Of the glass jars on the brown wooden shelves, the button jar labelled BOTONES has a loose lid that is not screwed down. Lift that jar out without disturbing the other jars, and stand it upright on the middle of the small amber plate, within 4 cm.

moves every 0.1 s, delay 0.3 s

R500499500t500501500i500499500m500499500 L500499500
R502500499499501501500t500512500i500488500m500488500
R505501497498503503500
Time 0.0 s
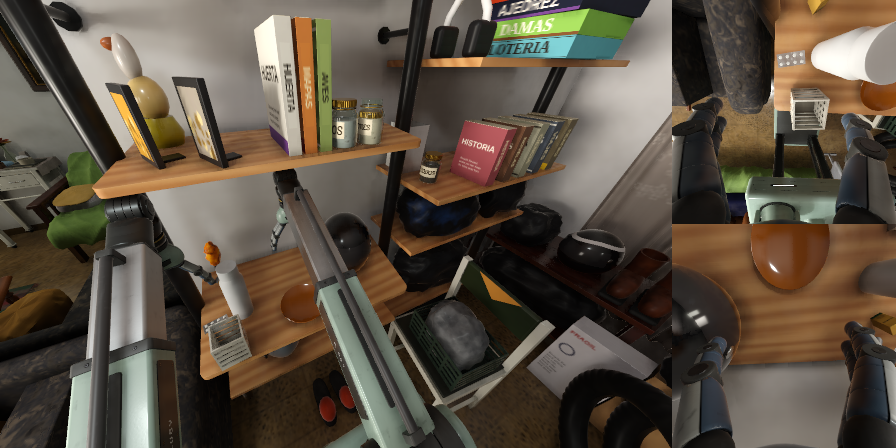C535 R460628407500600500410500457126t500425646i512574647m488574647e470574386 L396618344500600500590500543126t500575645i512426647m488426647e406568323

R511502494497506507500t500510499i500490499m500490499
R516503492495509510500t500501500i500499500m500499500
R521502489494513513500t500511502i500493502m500493502
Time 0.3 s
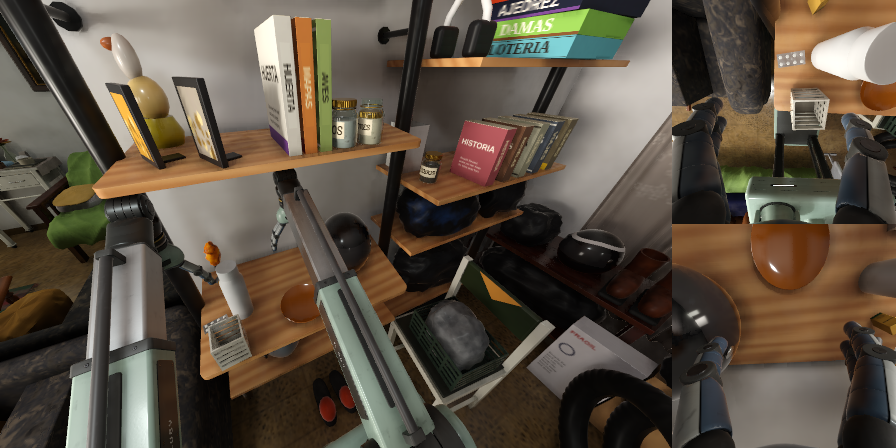C535 R460628407499600499409499458118t500432646i512566647m488566647e471575386 L396618344500600500590500543126t500575645i512426647m488426647e406568323

R524501487492515515500t500500499i500499500m500499500
R526498486491516516500t500501499
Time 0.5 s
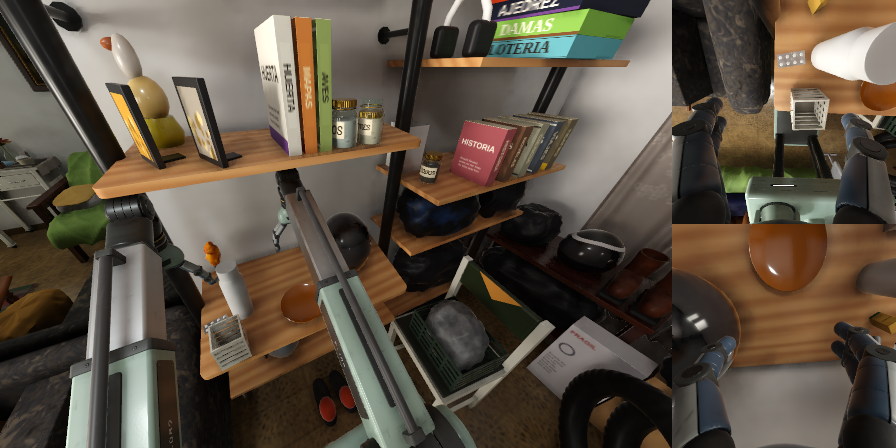C535 R461629407497600498409496459108t500437646i512561647m488561647e473575386 L396618344500600500590500543126t500575645i512426647m488426647e406568323

R527495486491516517500t500503500i500496500m500496500
R528492486491516517500t500516502i500487501m500487501
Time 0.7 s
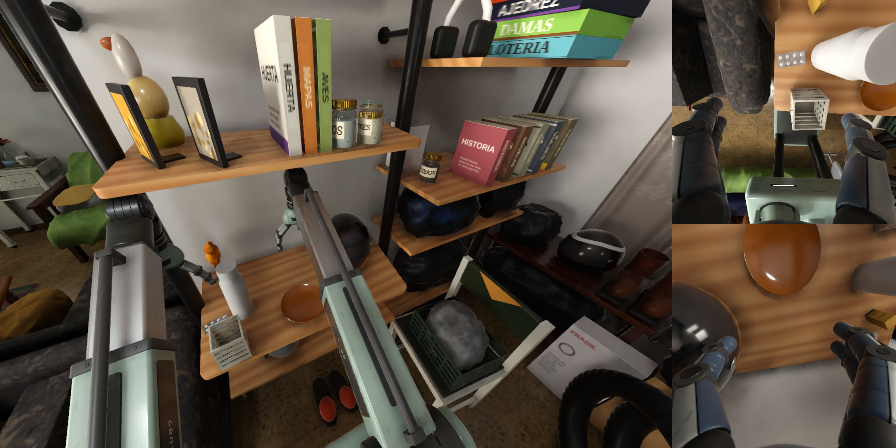C535 R464629405490599496407489465106t500438646i512561647m488561647e479576386 L396618344500600500590500543126t500575645i512426647m488426647e406568323

R528490485491517517500t500498500i500501500m500501500
R528487485491517517500i500505499m500505499
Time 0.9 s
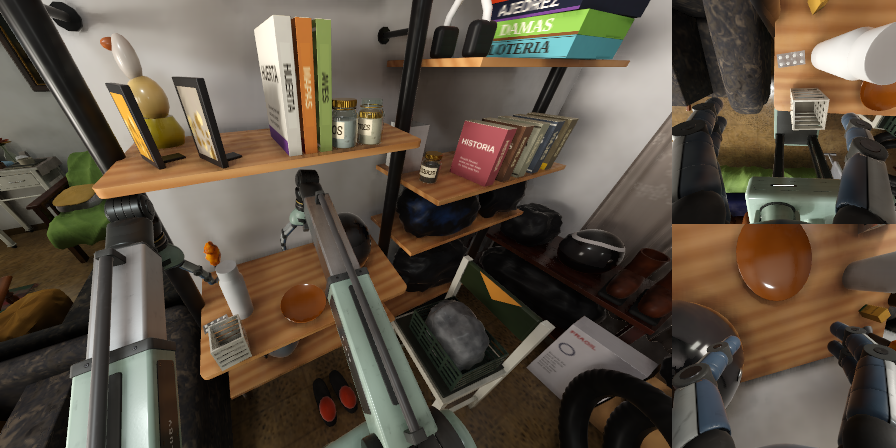C535 R468629403481598492405480474102t500440646i512559647m488559647e487577385 L396618344500600500590500543126t500575645i512426647m488426647e406568323

R528484485491517517500t500490498
R528480485491517517500i500504499m500504499
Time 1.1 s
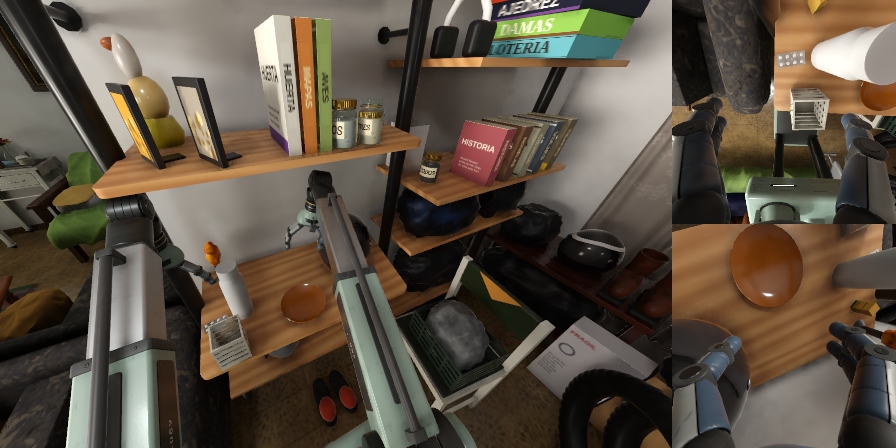C535 R472628401471595490406470484092t500445647i512555648m488555648e496577384 L396618344500600500590500543126t500575645i512426647m488426647e406568323

R528478484492517517500
R528475484492517517500
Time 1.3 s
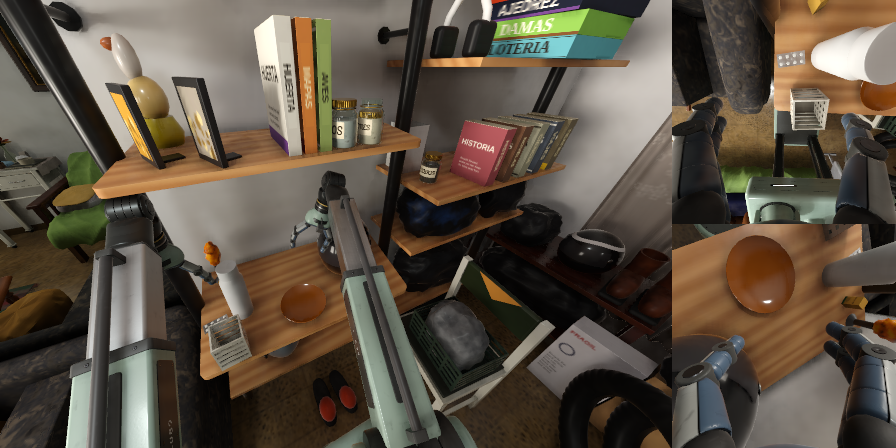C535 R476626398462592489408461495096t500443647i512556648m488556648e504578382 L396618344500600500590500543126t500575645i512426647m488426647e406568323

R528473483492518517500
R528471483491518517500
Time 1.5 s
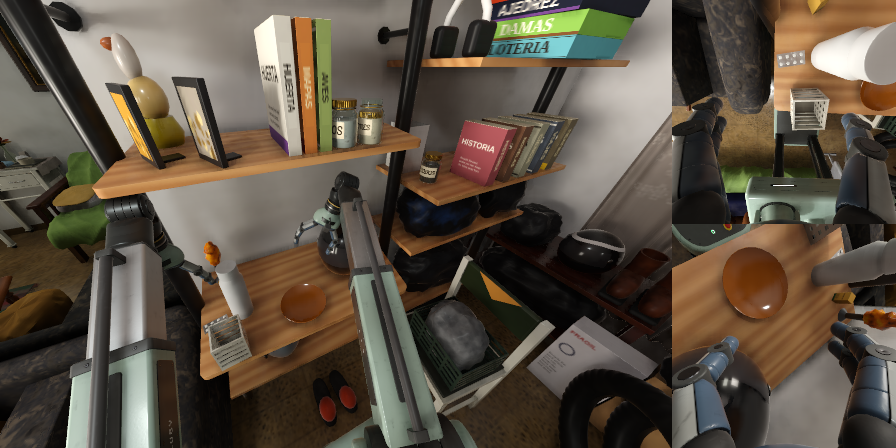C535 R480624396452587488412452505103t500439646i512559647m488559647e512578380 L396618344500600500590500543126t500575645i512426647m488426647e406568323

R528469483491518517500
R528466483491518516500
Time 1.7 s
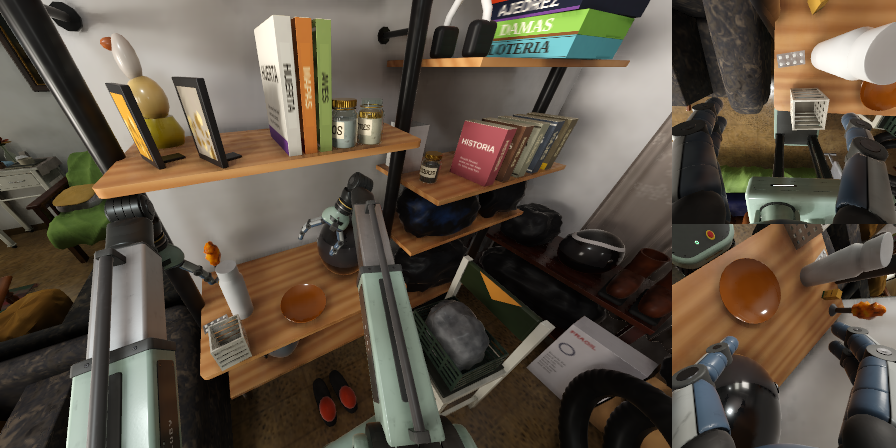C535 R484620393443582490418445515104t500439645i512560647m488560647e520578376 L396618344500600500590500543126t500575645i512426647m488426647e406568323

R528464483491517516500
R529461483491517516500
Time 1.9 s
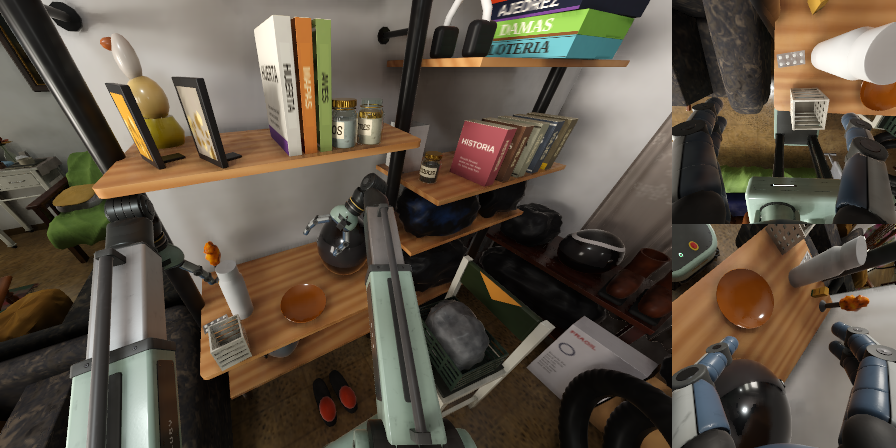C535 R490614390433574493428437529104t500439645i512560647m488560647e532577370 L396618344500600500590500543126t500575645i512426647m488426647e406568323

R530459483491517516500
R532457483490518516500
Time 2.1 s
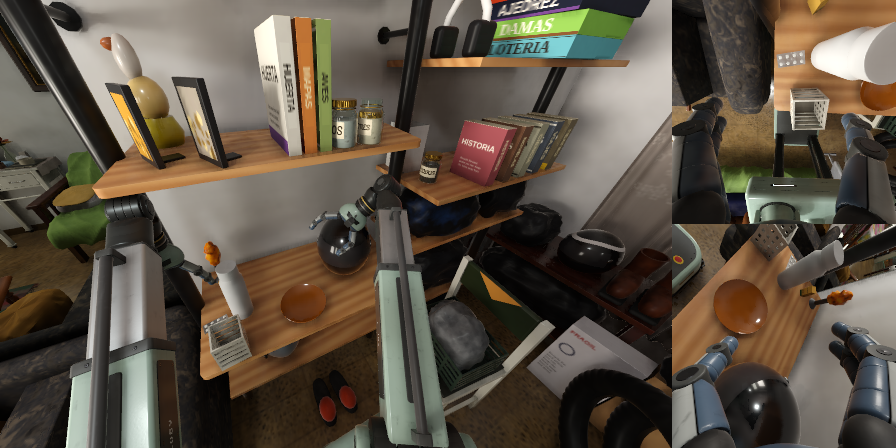C535 R493610388428569496434434536104t500439645i512560647m488560647e535577368 L396618344500600500590500543126t500575645i512426647m488426647e406568323

R533456482490517516500
R535453482490517516500
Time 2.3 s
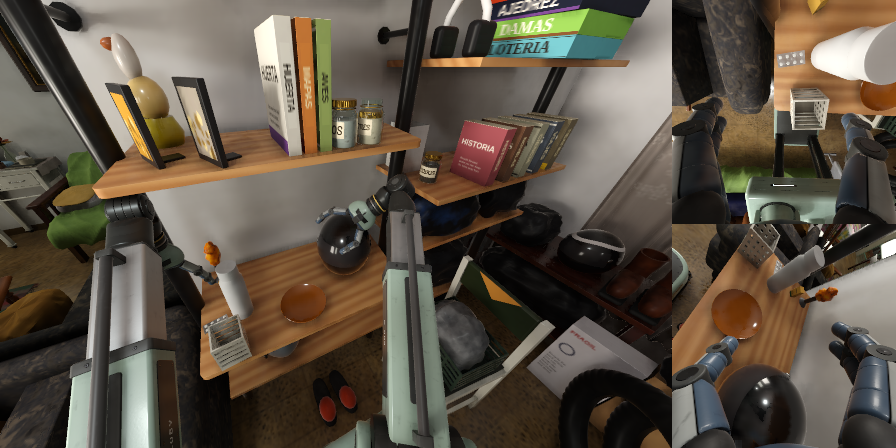C535 R497604386422562500444430545104t500439645i512560647m488560647e542575363 L396618344500600500590500543126t500575645i512426647m488426647e406568323

R536451481490517516500
R537449481489516516500
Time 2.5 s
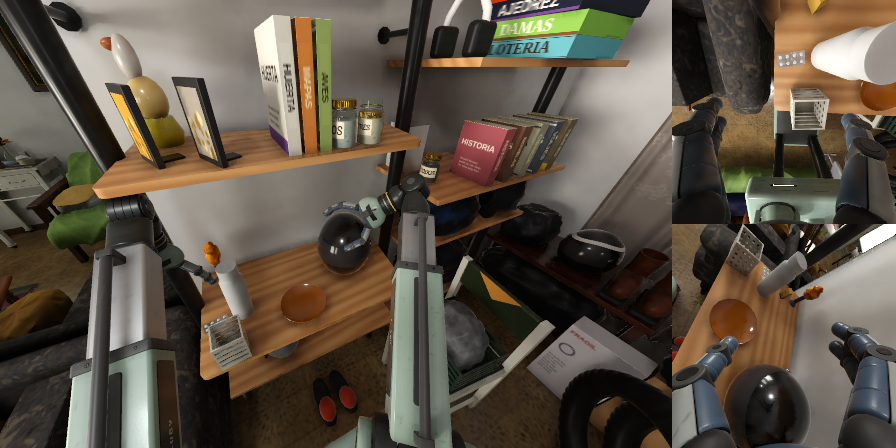C535 R502597383417556505455429554104t500439645i512560647m488560647e548573358 L396618344500600500590500543126t500575645i512426647m488426647e406568323

R538447480488516517500
R539445482487515517500
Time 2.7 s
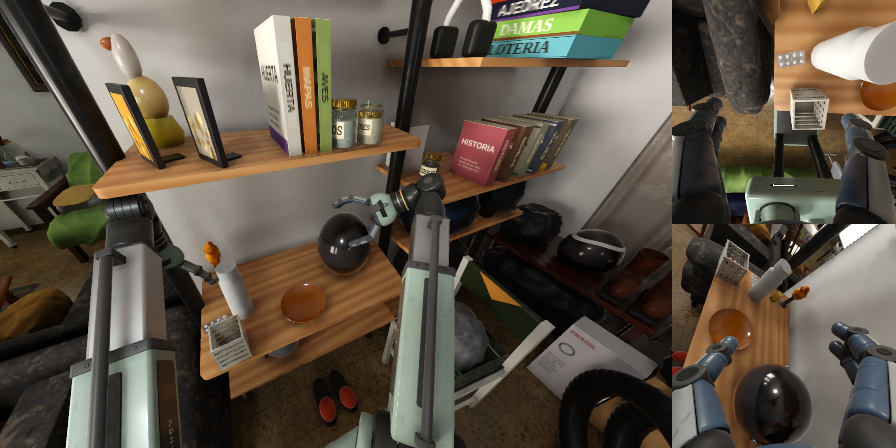C535 R508590381413549510467429562104t500439645i512560647m488560647e554571353 L396618344500600500590500543126t500575645i512426647m488426647e406568323

R539443484487514517500
R538441488486513516500
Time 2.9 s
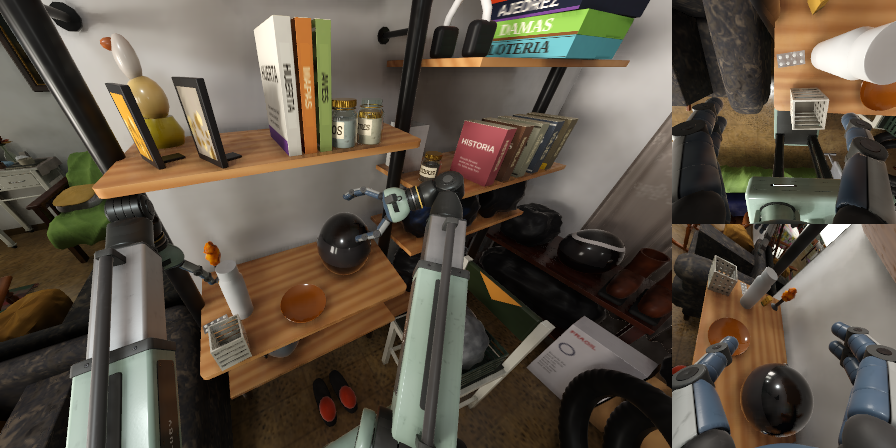C535 R515580377410540517482431570104t500439645i512560647m488560647e563566345 L396618344500600500590500543126t500575645i512426647m488426647e406568323

R536440493484512516500
R534439501483511516500
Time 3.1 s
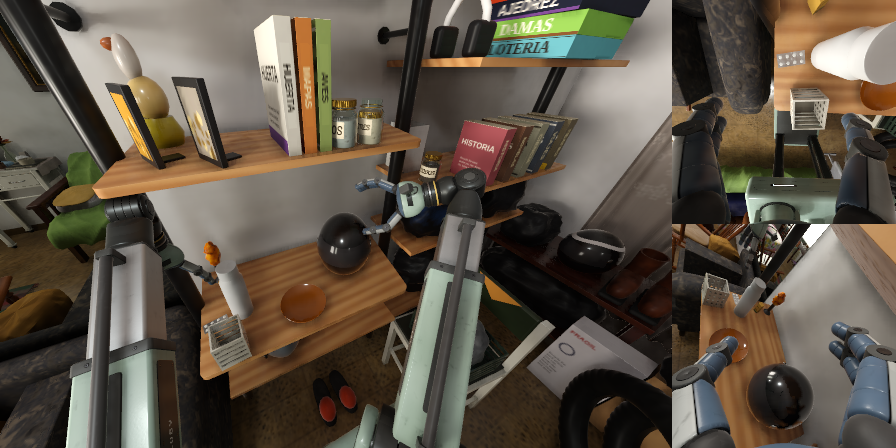C535 R520573375409535521492434574104t500439645i512560647m488560647e566565343 L396618344500600500590500543126t500575645i512426647m488426647e406568323

R532440511482509516500
R530442522481508515500
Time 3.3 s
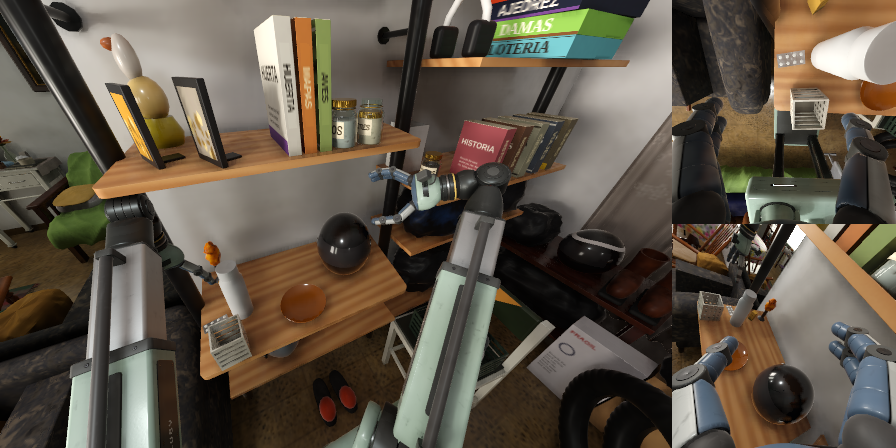C535 R527562373408527527506441580104t500439645i512560647m488560647e574557338 L396618344500600500590500543126t500575645i512426647m488426647e406568323

R527444531480507515500
R523449540479506514500
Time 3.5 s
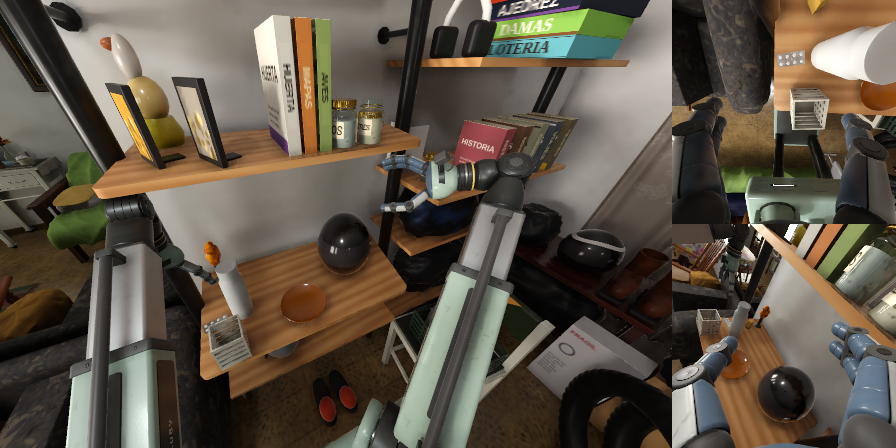C535 R531554373407523530514447584104t500439645i512560647m488560647e577554338 L396618344500600500590500543126t500575645i512426647m488426647e406568323

R519455548479505514500
R514465551480504513500
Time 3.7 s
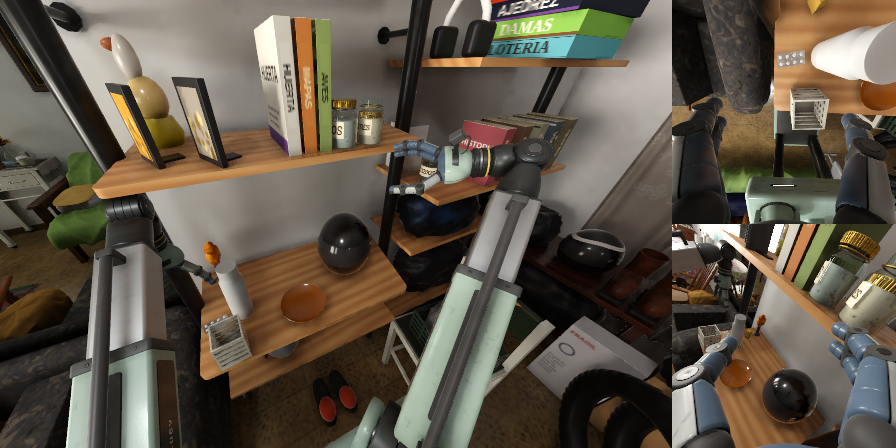C535 R536545375407519532521458588104t500439645i512560647m488560647e581548340 L396618344500600500590500543126t500575645i512426647m488426647e406568323

R510474550483504511500
R506483542486503509500
